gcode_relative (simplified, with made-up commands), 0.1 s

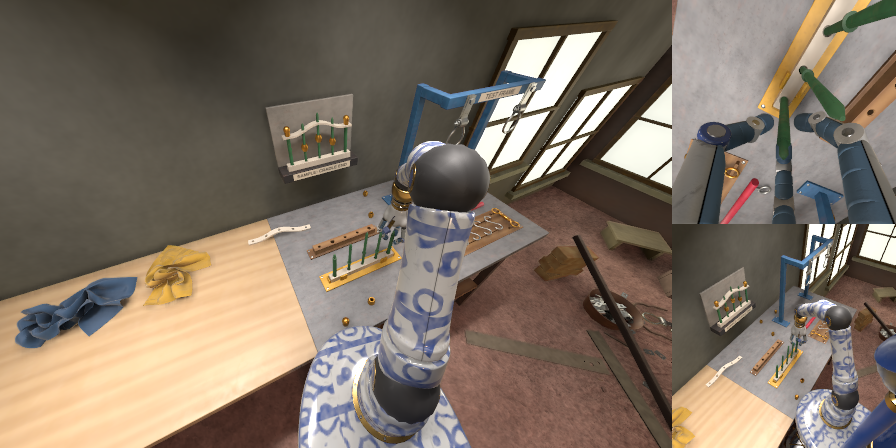R 470 -188 124, 0 -1 -100, 98 20 0, 25, tips 0 -21 147, 18 10 147, -18 10 146. Base. Camera 18 131 728, 67 -17 -72, -24 -97 0

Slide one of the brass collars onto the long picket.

G91 G1 X1.1 Y-0.2 Z11.1 A0.0 B-0.2 C-0.7 S29.5
M100 (thumb) 0.0 -3.4 0.0
M100 (index) 2.7 1.4 0.0
M100 (middle) -2.6 2.0 0.0
